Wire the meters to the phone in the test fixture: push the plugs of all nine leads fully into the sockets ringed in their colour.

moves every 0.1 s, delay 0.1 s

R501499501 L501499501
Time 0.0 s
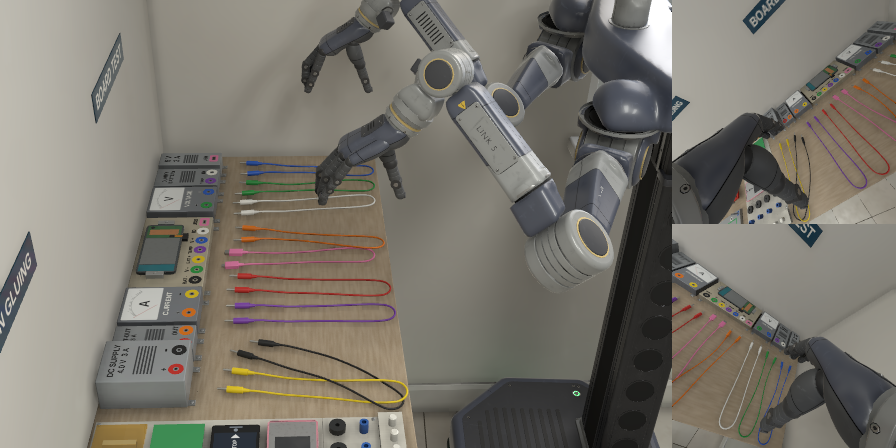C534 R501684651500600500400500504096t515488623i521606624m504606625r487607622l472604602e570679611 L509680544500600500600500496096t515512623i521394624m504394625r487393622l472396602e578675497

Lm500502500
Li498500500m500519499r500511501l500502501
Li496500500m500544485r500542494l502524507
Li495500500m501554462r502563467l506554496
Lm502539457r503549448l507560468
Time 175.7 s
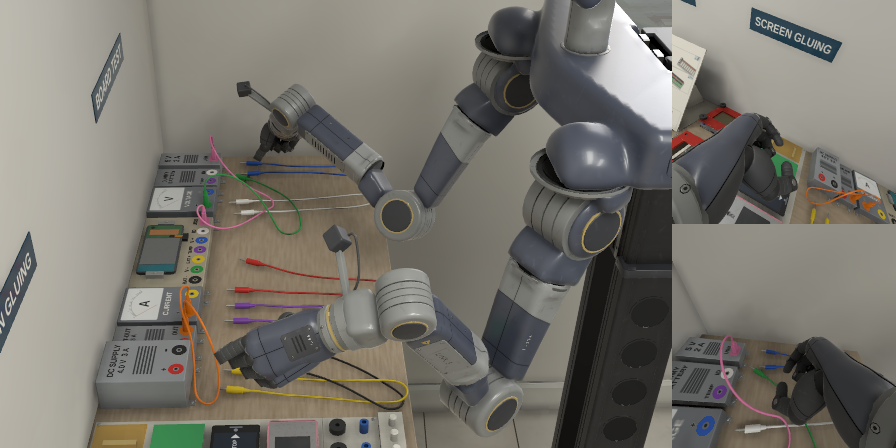C534 R461731664453588513528501596006t518531606i518562608m506543574r490540566l478539560e531716584 L468691469449559562577500564014t517473606i517432608m506456574r490460566l479461560e550725480

R506517505502510508500
R504510503501506504500
hold
hold
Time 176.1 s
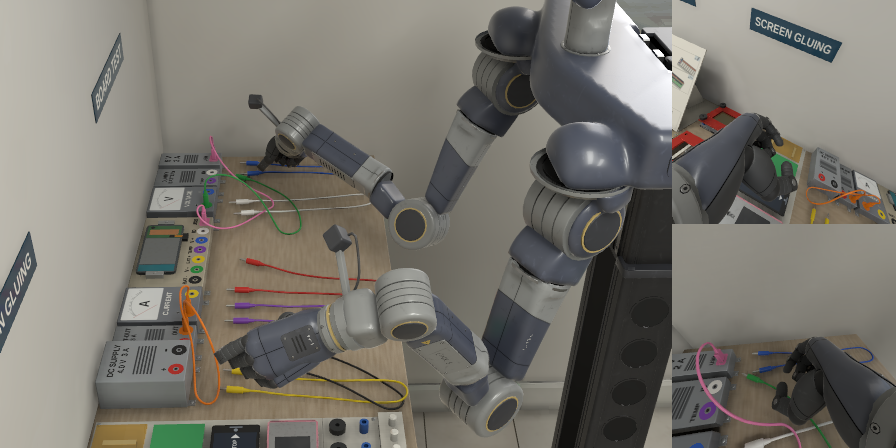C534 R463737667447582522540502592006t518531606i518562608m506543574r490540566l478539560e537720583 L468691469449559562577500564014t517473606i517432608m506456574r490460566l479461560e550725480

hold
hold
R495507504498502497500
R488515507497504493500
R483522510496505491500
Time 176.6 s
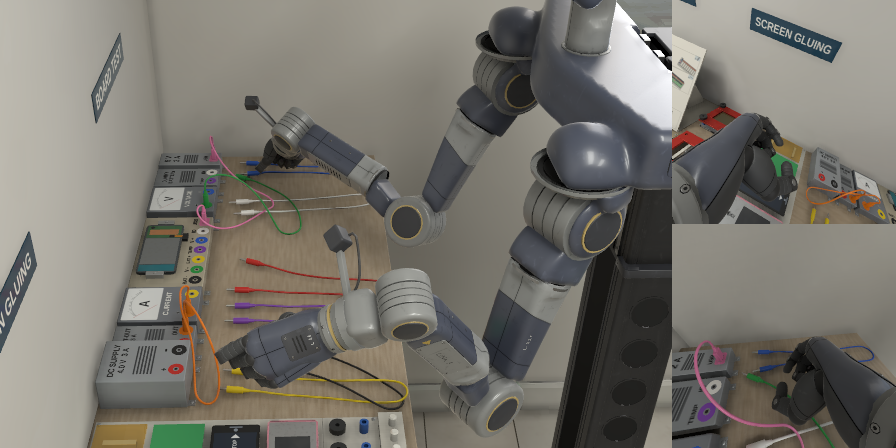C534 R460740668452585521543502590006t518531606i518562608m506543574r490540566l478539560e532717585 L468691469449559562577500564014t517473606i517432608m506456574r490460566l479461560e550725480

R483525510495504490500
R490522507496503493500
R496516503
R496510503
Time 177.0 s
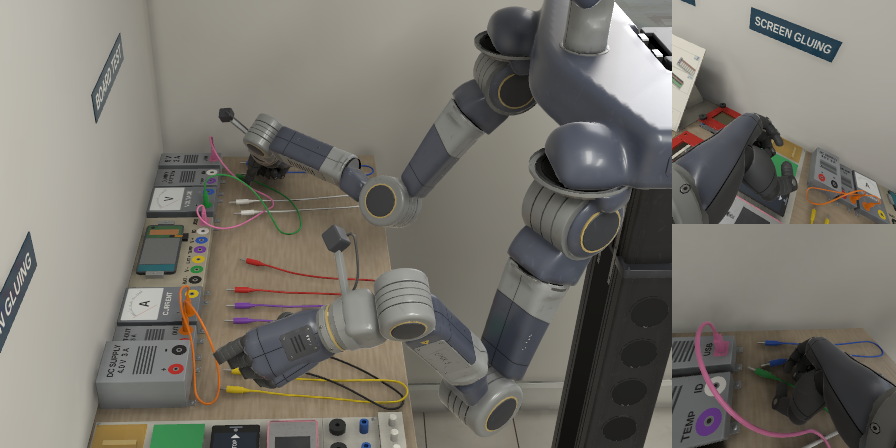C534 R455750671462591518547502588006t518531606i518562608m506543574r490540566l478539560e525712589 L467691469449559562577500564014t517473606i517432608m506456574r490460566l479461560e550725480

R492506505
R489503506
R488501507
R491501505
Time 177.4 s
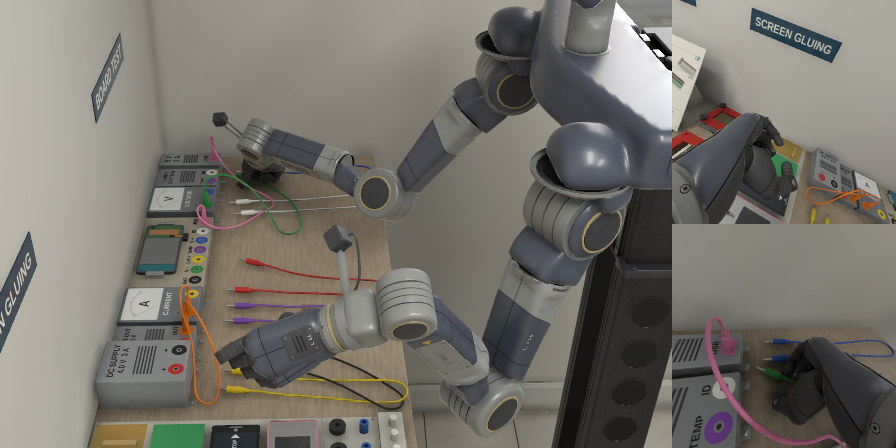C534 R451752673462590519547502588006t518531606i518562608m506543574r490540566l478539560e522710592 L468691469449559562577500564014t517473606i517432608m506456574r490460566l479461560e550725480

R495501503
hold
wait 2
Rt500504500i500497501
Rt500505500i500496501
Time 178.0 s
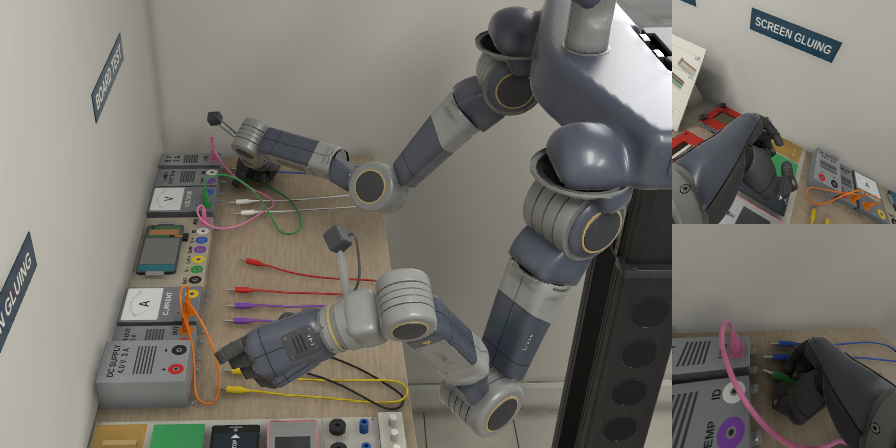C534 R449752675461590519547502588006t518531606i518562607m506543574r490540566l478539560e520708594 L468691469449559562577500564014t517473606i517432608m506456574r490460566l479461560e550725480

hold
Ri501495500
Rt500500499i500498499r500500499l501500499
Rt500505496i501493496m500500497r500500497l501500498
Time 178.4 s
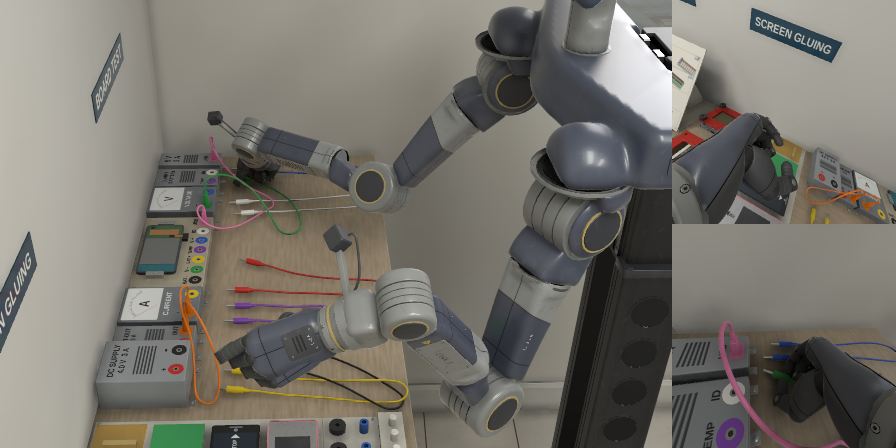C534 R449752675461590519547502588001t518535607i518558608m506543574r490540566l478539560e520708594 L468691469449559562577500564014t517473606i517432608m506456574r490460566l479461560e550725480

Rt501511493i502490493l501500497
Rt501512494i502489494m500500497r500500497
R501499500t501508497i501492497m500500497r500500497l501500497
R501496500t501504499i501495499m500500497r500500497
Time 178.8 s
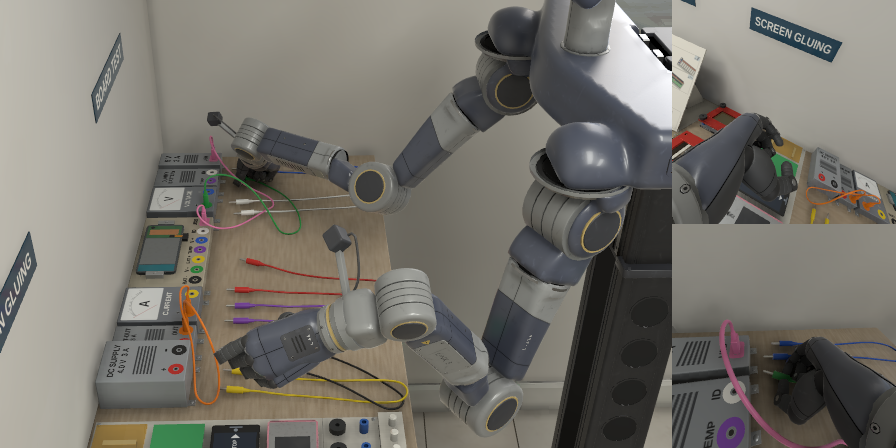C534 R449753675461590519547502588000t517536605i519557606m506543571r490540563l479540557e520708594 L468691469449559562577500564014t517473606i517432608m506456574r490460566l479461560e550725480

R501492500m500500497r500500497l500500498
R500489500t501505498m500500497r500500497l500500498e495494497
R501489500i501495497m500500497l500500498
R501490500m500500497r500501497l500501498
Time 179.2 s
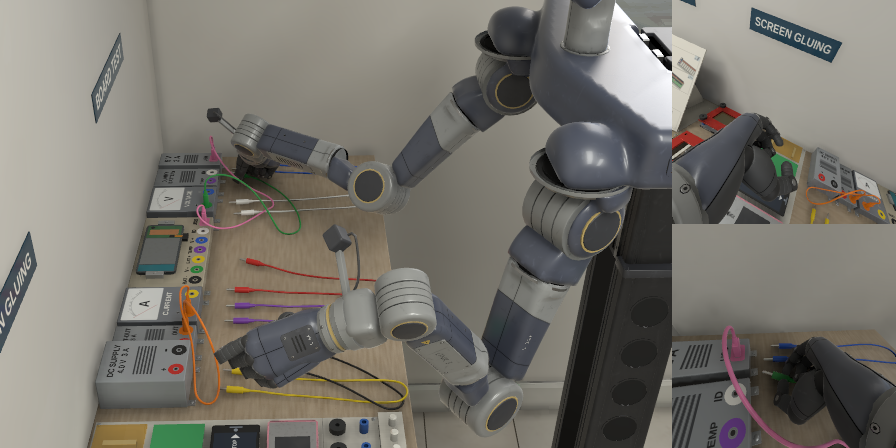C534 R449750675461590518547502588000t518536606i519557608m506543567r490540560l479540554e519708593 L468691469449559562577500564014t517473606i517432608m506456574r490460566l479461560e550725480

R501493500
R501496500m500501498l500501499
hold
Rr499501499l500501499
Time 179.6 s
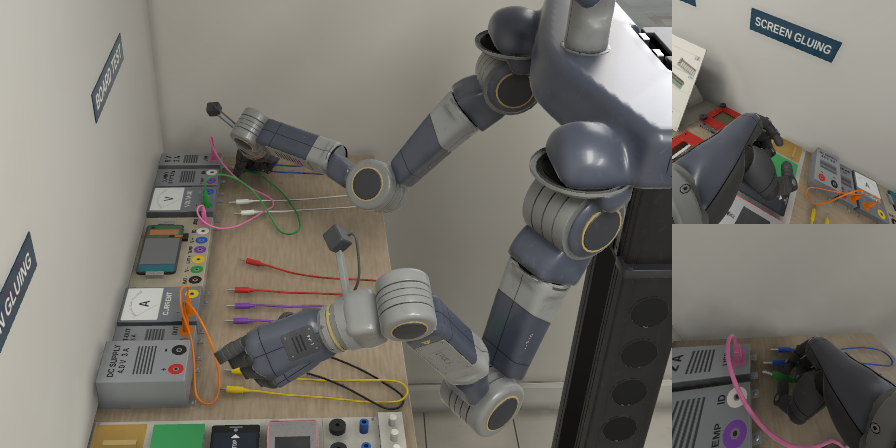C534 R449747675461590518547502588000t518536606i519557607m507544564r490541557l478541552e519707593 L468691469449559562577500564014t517473606i517432608m506456574r490460566l479461560e550725480

hold
R501498500500499499500
R500491499499495497500m500501499r500502499
R500482498498490494500
R500473497497484491500
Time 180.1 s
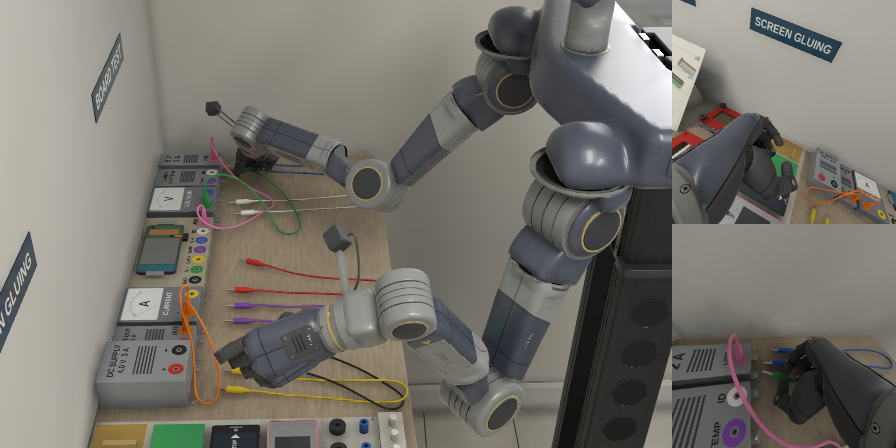C534 R449746674463591517544502590000t518536606i519557607m506545563r490542556l478542551e518706593 L468691469449559562577500564014t517473606i517432608m506456574r490460566l479461560e550725480

R499467496497479488500
R498464496498477487500
R498464496499477486500
R498466493501477486500
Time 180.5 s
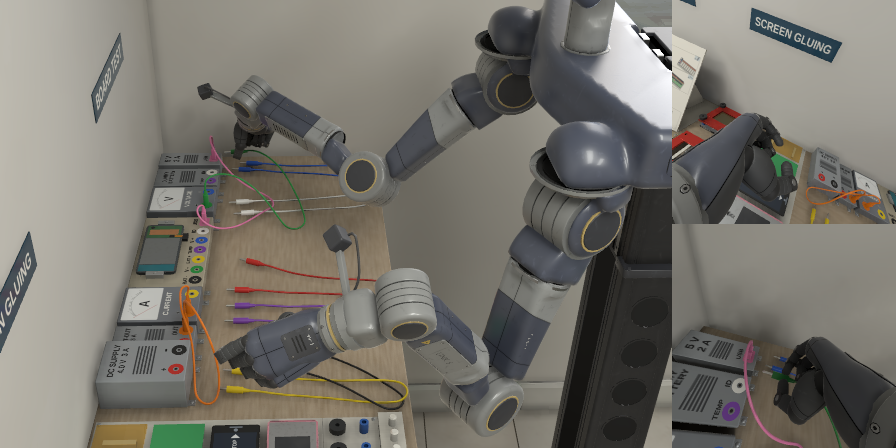C534 R448733672475597504517500599000t518536606i519557607m506545563r490543556l478542551e515702593 L468691469449559562577500564014t517473606i517432608m506456574r490460566l479461560e550725480

R498470489502478487500
R497476481503478487500
R496482474503477487500
R495489465505477487500e502500484
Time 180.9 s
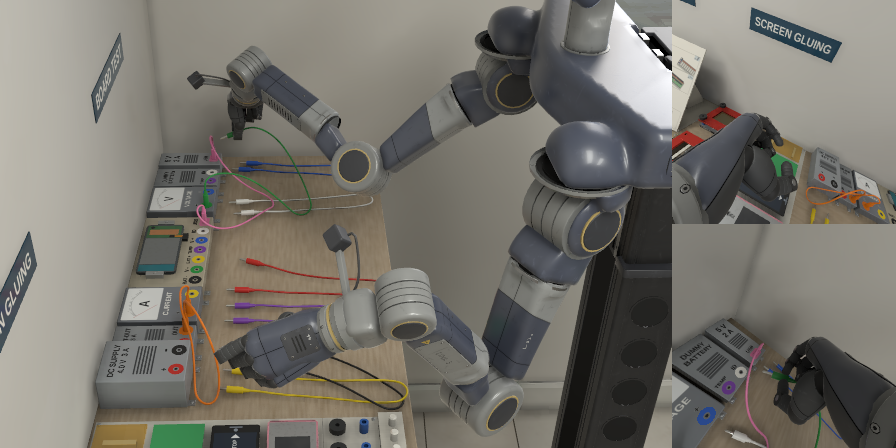C534 R447719666497600502479498598000t518536606i519557607m506545563r490543556l478542551e511698592 L468691469449559562577500564014t517473606i517432608m506456574r490460566l479461560e550725480

R495495459506477488500
R495497456507477488500
R496498456508478489500
R495498456509478490500
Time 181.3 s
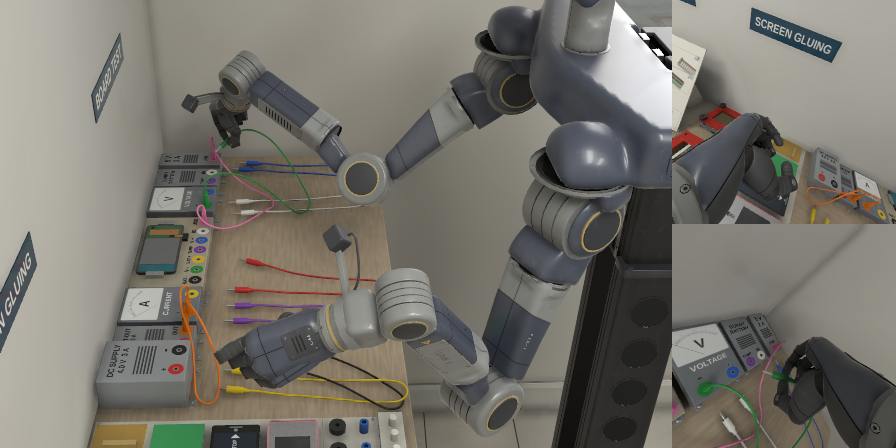C534 R446717651512599511450496586000t518536606i519557607m506545563r490543556l478542551e514700585 L468691469449559562577500564014t517473606i517432608m506456574r490460566l479461560e551725480

R496498456509478491500
R496498455510478492500
R496498455511478493500
R497498456512477494500e516510485
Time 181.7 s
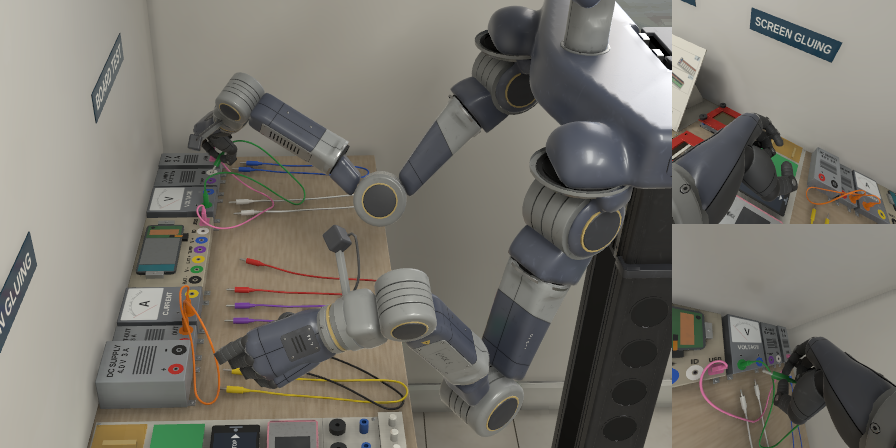C534 R443716632519593531424494564000t518536606i519557607m506545563r490543556l478542551e520705578 L468691469449559562577500564014t517473606i517432608m506456574r490460566l479461560e551725480

R497498456512477495500
R497498456512478496500
R498498457513478497500
R498498457513478499500
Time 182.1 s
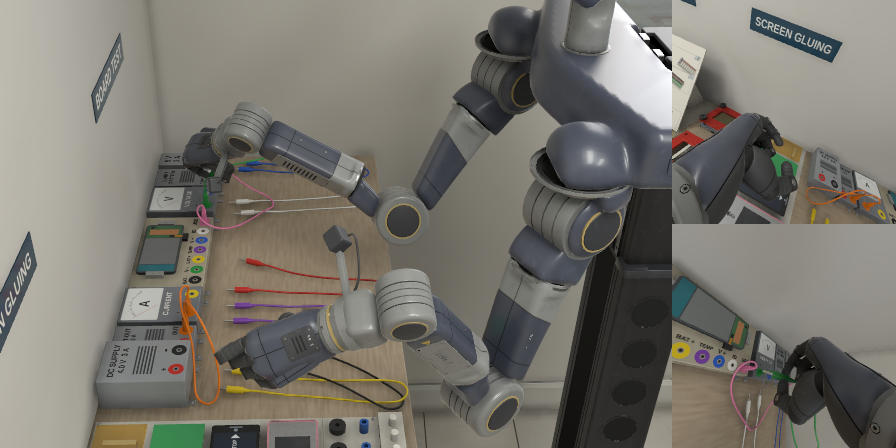C534 R441715611510582556405492529000t518536606i519557607m506545563r490543556l478542551e530711572 L468691468449559562577500564014t517473606i517432608m506456574r490460566l479461560e551725480

R499499457513478500500
R499499457513478501500
R498501459513477502500
R497507468512477503500
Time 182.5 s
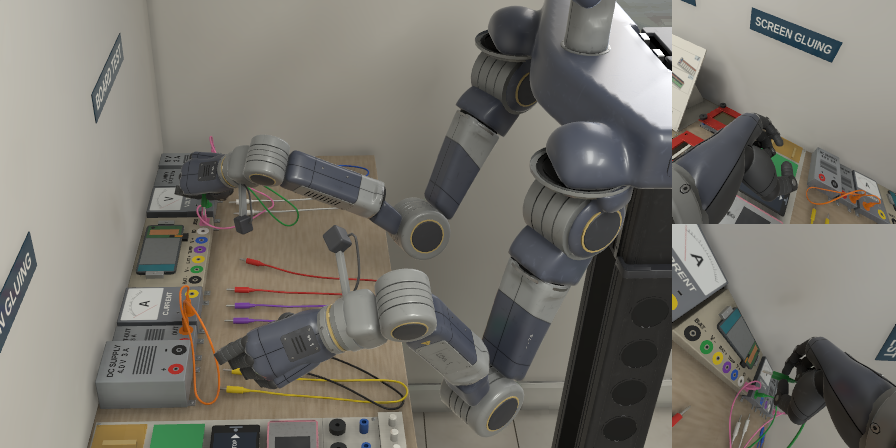C534 R439714594491571570401489498000t518536606i519557607m506545563r490543556l478542551e537716572 L468691468449559562577500564014t517473606i517432608m506456574r490460566l479461560e551725480

R496516480512478504500t502506497
R495526492512478506500t502508496i501494497
R494532501511478506500t502506497i501495498
R494530505509481506500t502507496i501494496
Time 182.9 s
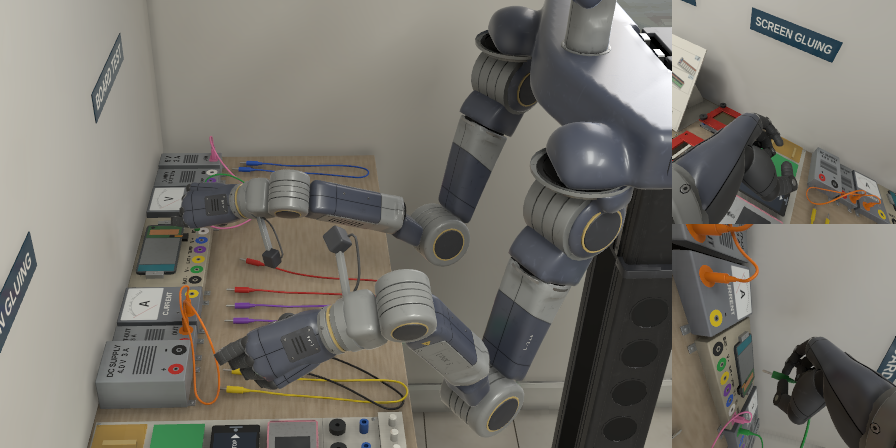C534 R436720584462555574408488463000t518536606i519557607m506545563r490543556l478542551e547723579 L468691468449559562577500564014t517473606i517432608m506456574r490460566l479461560e551725480

R496523505506486505500t501509496i501492496
R498514504503492503500t500505498i500495498
R499506502501496502500
R500502501
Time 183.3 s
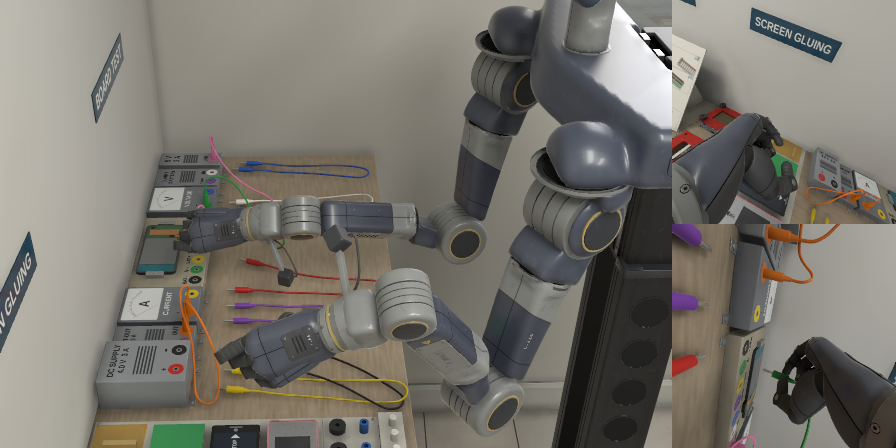C534 R433730585443544569420487442000t519536606i518557608m506545563r490543556l478542551e555727586 L468691469449559562577500564014t517473606i517432608m506456574r490460566l479461560e551725480

Ri501495497
R501499501500500500500
hold
hold
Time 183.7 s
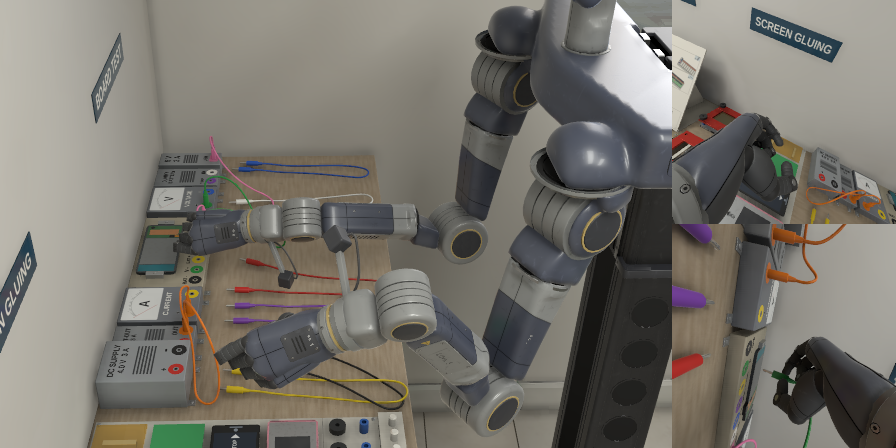C534 R432731585442544569420486441000t519536606i518557608m506545563r490543556l478542551e555727587 L468691469449559562577500564014t517473606i517432608m506456574r490460566l479461560e551725480

R503507499505500497500
R504513498509500493500
R503512497509500494500
R502508498506501496500
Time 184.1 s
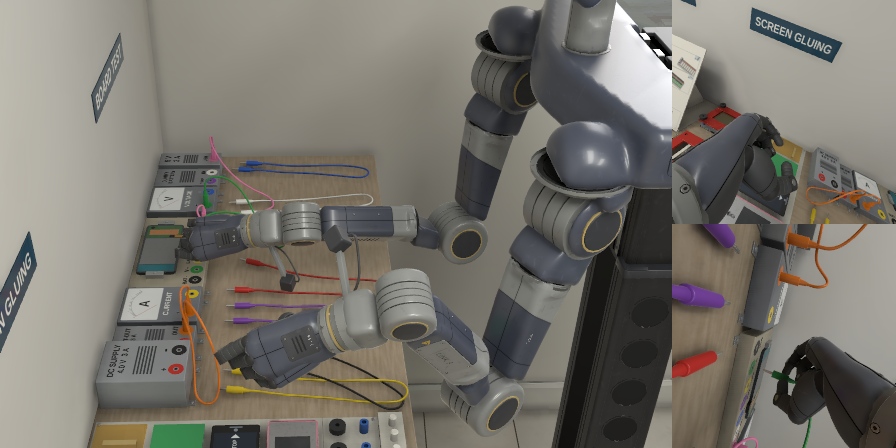C534 R433734585445542572420496441000t519536606i519557608m506545563r490543556l478542551e555727586 L468691469449559562577500564014t517473606i517432608m506456574r490460566l479461560e551725480

R502506500
R501505501
R502503501
R503501500
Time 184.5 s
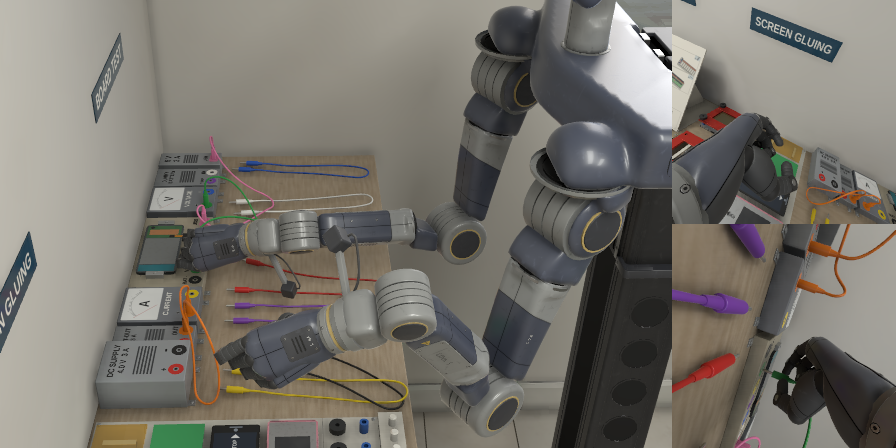C534 R434737585446540574419501441000t519536606i519557608m506545563r490543556l478542551e554727586 L468691469449559562577500564014t517473606i517432608m506456574r490460566l479461560e551725480

R501501500
R498501501
R500501502
R503501501
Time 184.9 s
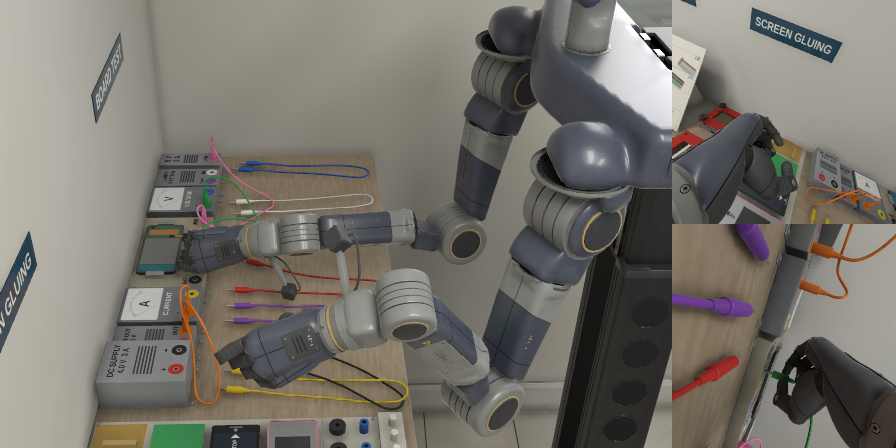C534 R433737584446540574419500441000t518536606i518557608m506545563r490543556l478542551e554727586 L468691468449559562577500564014t517473606i517432608m506456574r490460566l479461560e551725480

R503501500
R501501500
hold
hold
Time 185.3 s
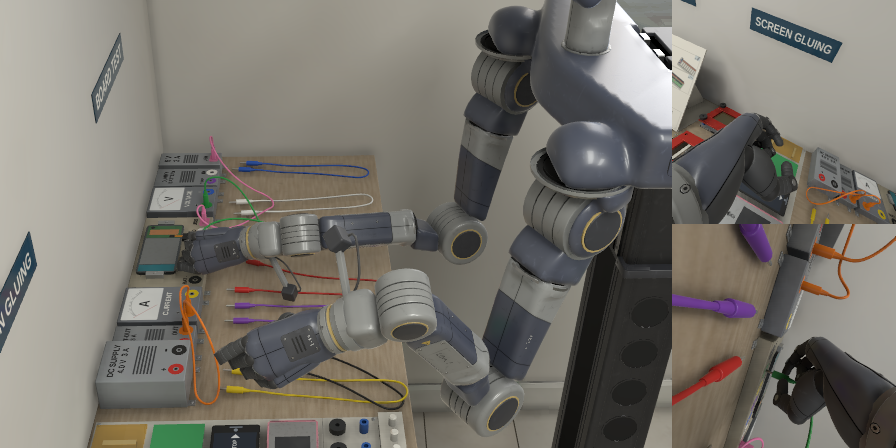C534 R434738584446540574419500441000t518536606i518557608m506545563r490543556l478542551e555727586 L468691469449559562577500564014t517473606i517432608m506456574r490460566l479461560e551725480

hold
R501501501499500498500t501508496i502492495
R501502501498499497500t501509495i502490494
R501504502t501510495i502489494
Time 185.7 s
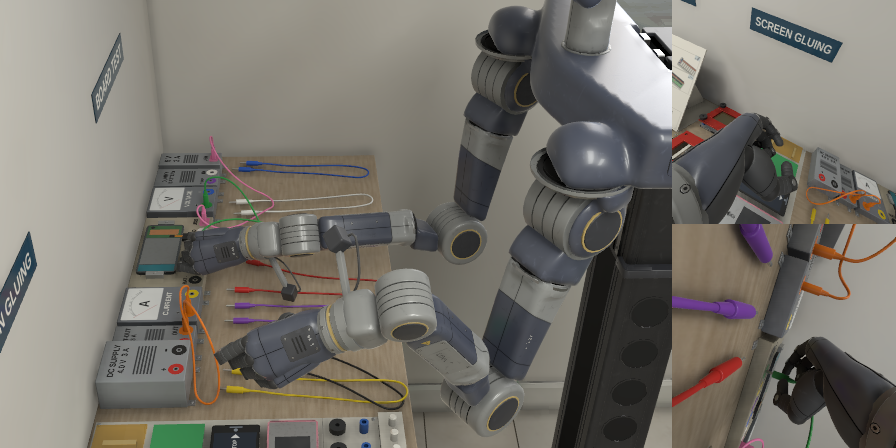C534 R434738584447541574419501441000t518536606i519557608m506545563r490543556l478542551e554727586 L468691468449559562577500564014t517473606i517432608m506456574r490460566l479461560e551725480

R502506502500500499500t502513494i503487493
R502509502t502515492i503485491
R502509502t502517490i504483488
R502510502t503519488i505481486
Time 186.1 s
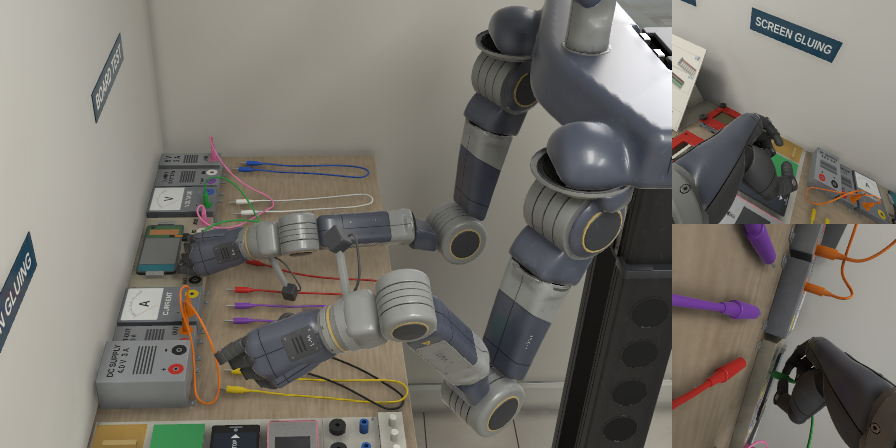C534 R434740584447543573419502441000t518537606i518557608m506545563r490543556l478542551e554727586 L468691468449559562577500564014t517473606i517432608m506456574r490460566l479461560e551725480

R503512502t503521486i505479484
R503513502t504521486i505478483
R503513502
R504516502
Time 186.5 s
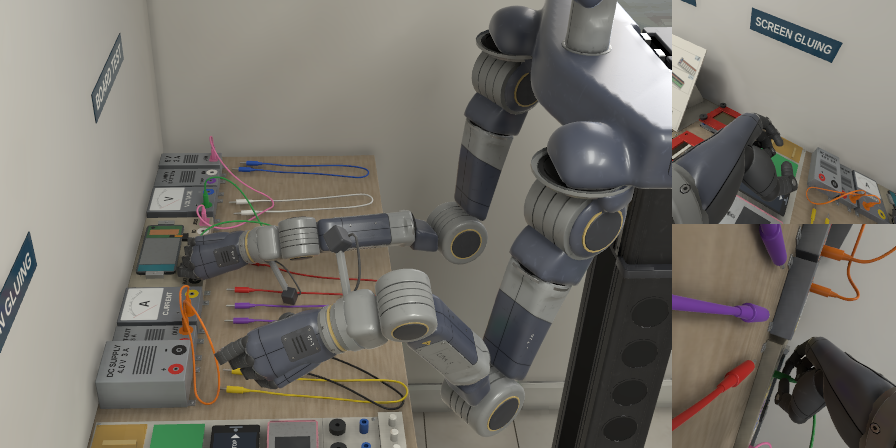C534 R434742585446542573420501441000t517538605i518557608m506545563r490543556l478542551e555727586 L468691468449559562577500564014t517473606i517432608m506456574r490460566l479461560e551725480

R504518502
R503518502
R503515502
R502508501
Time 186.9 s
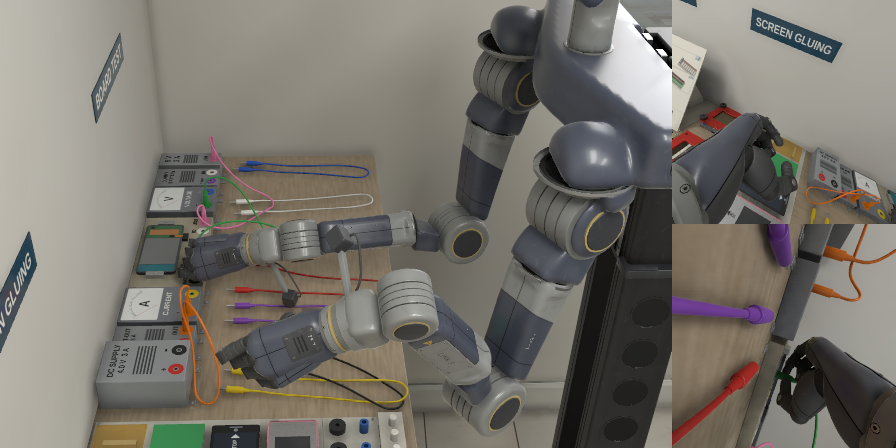C534 R434742585446542573419500441000t514538605i518558608m506545563r490543556l478542551e555727586 L468691468449559562577500564014t517473606i517432608m506456574r490460566l479461560e551725480

R501502500
R501500500
hold
hold
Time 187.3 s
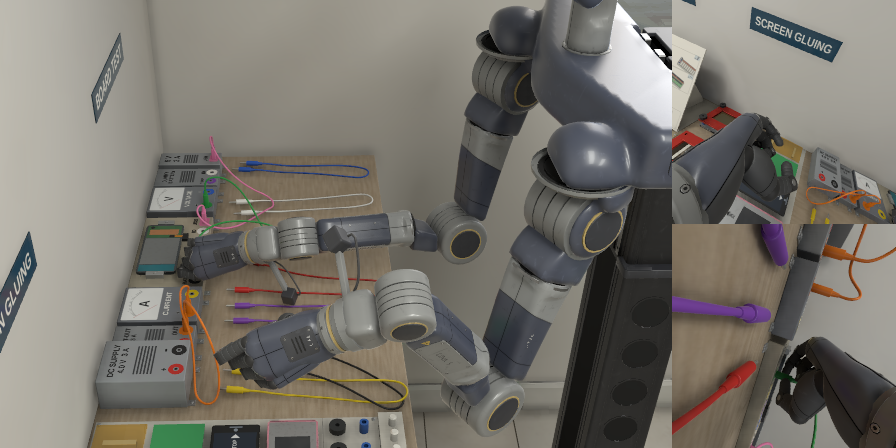C534 R434742585447543573419501441000t516538605i519557608m506545563r490543556l478542551e554727586 L468691469449559562577500564014t517473606i517432608m506456574r490460566l479461560e550725480

hold
R502501500t503516490i503482488
R503500499t501506497i501493497
R506496494t500499500i499500500
R509491489t500498500i499502500
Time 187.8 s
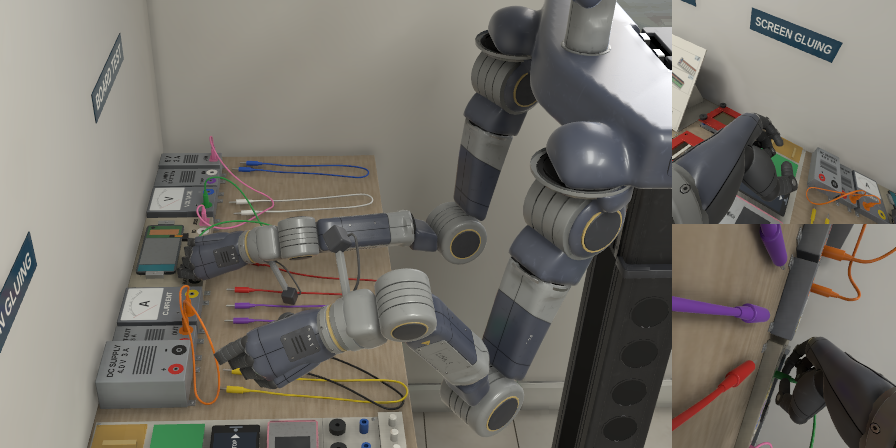C534 R434742584447543573419502441000t516537605i518559609m506545563r490543556l478542551e555727586 L468691469449559562577500564014t517473606i517432608m506456574r490460566l479461560e550725480

R510482487500500500500t500496502i500503499
R509478490t500494501i499507499m500499502r500499502l500499501e500499493
R505482494t501494501m500498506r500498504l501498503
R502489498m500498507r500497505l501498506
